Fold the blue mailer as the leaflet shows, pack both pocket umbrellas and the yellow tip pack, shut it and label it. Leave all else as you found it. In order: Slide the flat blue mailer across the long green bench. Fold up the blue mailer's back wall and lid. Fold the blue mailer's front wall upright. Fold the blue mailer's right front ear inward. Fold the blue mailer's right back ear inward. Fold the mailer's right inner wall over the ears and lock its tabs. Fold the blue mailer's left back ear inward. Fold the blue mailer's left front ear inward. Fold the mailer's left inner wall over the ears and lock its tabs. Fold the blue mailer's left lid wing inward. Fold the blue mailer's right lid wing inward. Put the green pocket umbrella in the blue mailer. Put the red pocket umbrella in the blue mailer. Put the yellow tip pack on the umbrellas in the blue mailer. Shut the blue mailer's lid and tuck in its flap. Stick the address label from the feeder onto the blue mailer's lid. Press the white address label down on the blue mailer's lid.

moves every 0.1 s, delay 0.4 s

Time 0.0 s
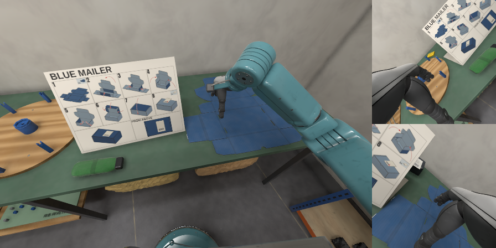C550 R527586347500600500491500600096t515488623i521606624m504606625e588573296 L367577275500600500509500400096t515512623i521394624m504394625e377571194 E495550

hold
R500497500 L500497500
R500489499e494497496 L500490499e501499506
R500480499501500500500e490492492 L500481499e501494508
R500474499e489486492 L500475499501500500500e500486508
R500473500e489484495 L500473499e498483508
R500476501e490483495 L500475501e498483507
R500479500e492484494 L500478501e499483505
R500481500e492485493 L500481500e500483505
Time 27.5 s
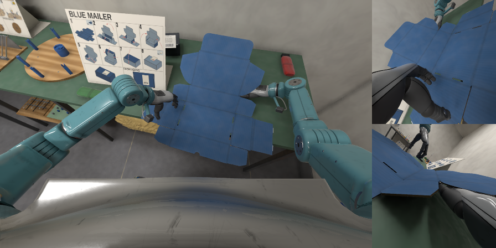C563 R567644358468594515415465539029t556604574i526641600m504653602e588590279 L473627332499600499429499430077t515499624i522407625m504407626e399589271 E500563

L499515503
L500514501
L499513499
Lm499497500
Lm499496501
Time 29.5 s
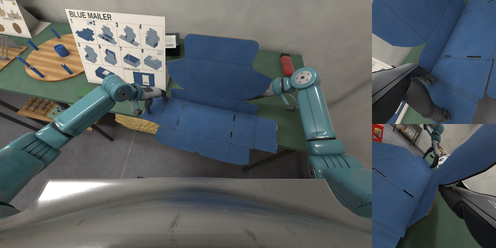C563 R564629338496600505410494543028t550606575i527644597m504653602e596597260 L464635342501600501430501428078t514501624i521406625m504408625e399589271 E500563

R496511488513499494500t508497500i500499501 Lt504496501m498497501
R499508494513499493500t506497500 Lt505496500
R500504498508499496500t505497500 Lm498498501
R500503500503499498500t506497501 Lt506496500m498499501
Rt505498502 Lt506496501
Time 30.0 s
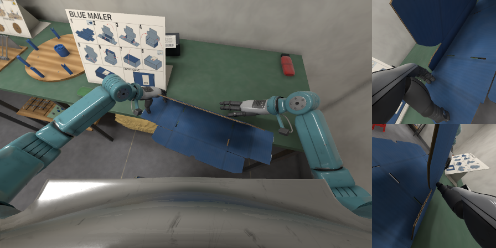C563 R560632326504598519409495542029t554605574i527644596m504653602e598600244 L464635342500600501430501428080t513500624i521406625m504403625e399588272 E500563

R500503502498499500500t506497502 Lt507495501m498500501
R501501504492499503500t507496502 Lm498501501
R503496511486500505500
R507489525485500505500e499493545 Lt508495501m498502501
R510486536487499506500t505498500e496490552
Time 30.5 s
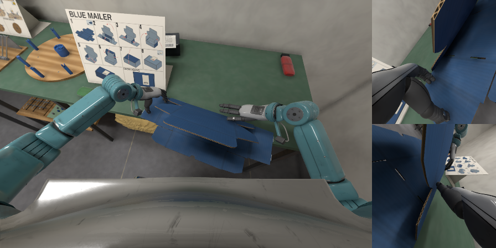C563 R560633325507596528409494541028t554605573i527643597m504653602e598601237 L464635342501600502430502429081t513501624i521406625m504403625e399588271 E500563

R510491538491499507500t504498500 Lm498503501
R509497534495500507500 Lt509494501m498503501
R508502530500500507500t500500499 L498513497t509493502m498504502
R507506527504500508500t500500499 L498509497
R507509526505500508500t495503499 L498498496m498505501
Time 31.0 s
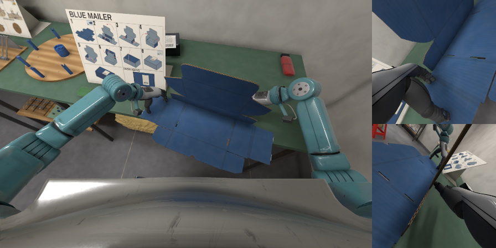C563 R563629335497600507409494542032t560601575i527643597m504653602e597599254 L464635342500600502430501429081t513501624i521406625m504404625e399588271 E500563

R514508519504500507500t496502500 L500488491t507494501
R530503503t496502500 L504480478499500500500t499500500m500505500
R545499488t497501500 L511479466500502501500t494504499m501500499
R551498482t498501500 L520483462499505502500t494505499m502498499
R550498480500501500500 L528486466498508504500t495504499
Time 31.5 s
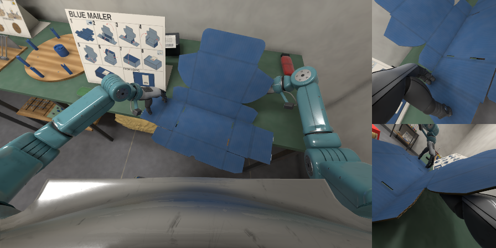C563 R566631349483598508411481541031t560602574i527643597m504653602e594595267 L464634341500600500430500428074t521495626i521406625m503407626e398588271 E500563

R546496475499504499500 L536489473498511507500t498502499
R539493468498507497500 L541491478498514508500
R531489461497511496500 L543491479497515508500
R524486456497514496500 L542491480497515508500
R521485453496515496500e510501445 L542491480497514508500
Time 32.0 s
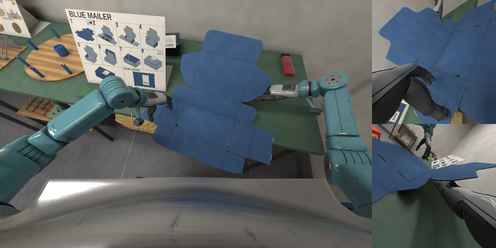C563 R589630342481598510412478542030t556604574i527643597m504653602e602591264 L473624324496600499424496435078t516499625i521406625m504407625e397588269 E500563

R518487452496514496500e504501447 L536492483498512507500
R512491451497513497500e497502447 L520496490499507504500
R503496449499511498500 L506499497
R491502449500509500500
R484507450501507502500
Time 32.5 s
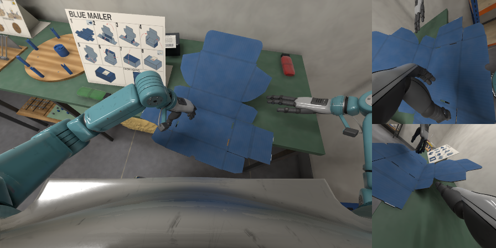C563 R605624320490599508422487562029t556604574i527643597m504653602e612590240 L495620314481598498412482456078t515500624i521406625m504407625e415589282 E500563

R480510451501505502500
R478511452502504502500
R477511452502504503500
R481510459502504503500
R490506477
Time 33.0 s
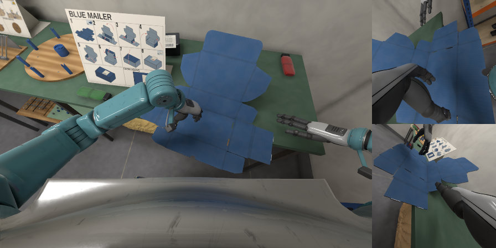C563 R601624292492599510435487575029t556604574i527643597m504653602e600593206 L498619312478598498411480460078t515500624i521406625m504407625e421589285 E500563

hold
R500501500499500500500
hold
L499500500
L484504509501496497500
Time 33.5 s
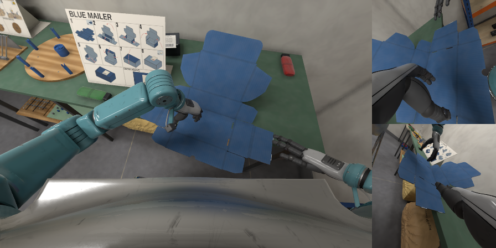C563 R594628276490599514439483578029t556604574i527643597m504653602e585591189 L498619312479598498411480460078t515500624i521406625m504407625e421589285 E500563

R500500501 L464508520501490493500
Re498503502 L450510527502487491500
L448510528503487491500
L451511528502487491500
L453512529502488491500
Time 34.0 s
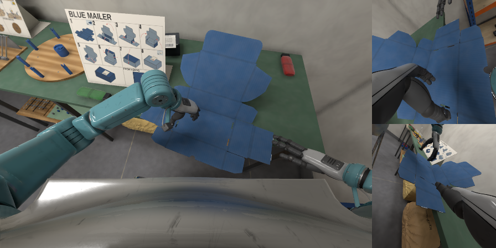C563 R594628276490599513439483578029t556604574i527643597m504653602e585591189 L493620315481598498412482456078t515500624i521406625m504407625e418589284 E500563

L463514530502491494500
R500500501 L476516530501495497500
R505503518500499500500 L488517527501497499500
R510506540499498500500 L495517522
R513506553499497499500 L499517513500500500500
